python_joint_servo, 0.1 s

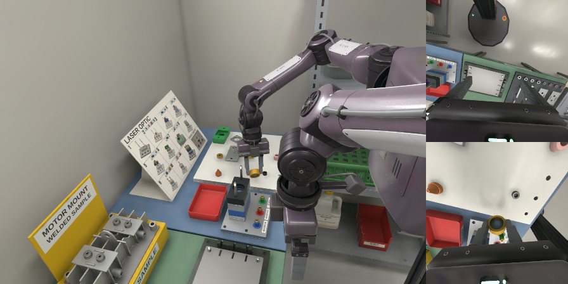R joints 83 74 -109 97 -61 7 11, 404 -366 64, -4 22 -97, -98 -20 0, 38. L joints 151 34 -129 139 -54 32 -172, 323 131 303, 0 0 -100, 0 100 0, 110. Torso joints 828. Base. Camera 387 491 782, 15 -82 -56, -99 -12 -9
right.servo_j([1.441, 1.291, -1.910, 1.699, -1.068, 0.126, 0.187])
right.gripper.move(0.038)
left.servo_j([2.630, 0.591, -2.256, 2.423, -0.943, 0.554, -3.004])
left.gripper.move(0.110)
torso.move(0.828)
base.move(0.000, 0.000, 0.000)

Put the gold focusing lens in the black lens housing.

right.servo_j([1.464, 1.279, -1.920, 1.749, -1.113, -0.003, 0.130])
right.gripper.move(0.029)
